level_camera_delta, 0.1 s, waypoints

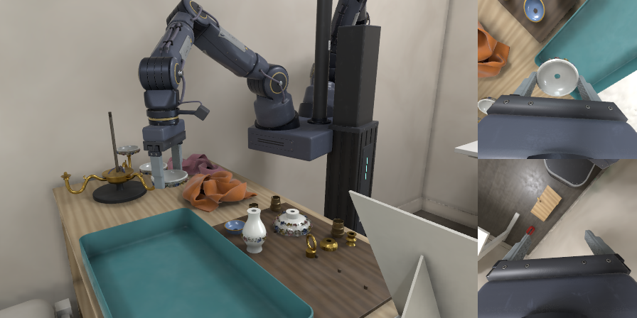R 537 84 1644, 0 100 0, -98 0 21, 110. L -163 258 723, 0 100 0, -26 0 -97, 80. Base. Camera 430, -1 29 96, 100 2 0

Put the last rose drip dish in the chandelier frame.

R500500500500500500500 L500500500500500500490 B511500485
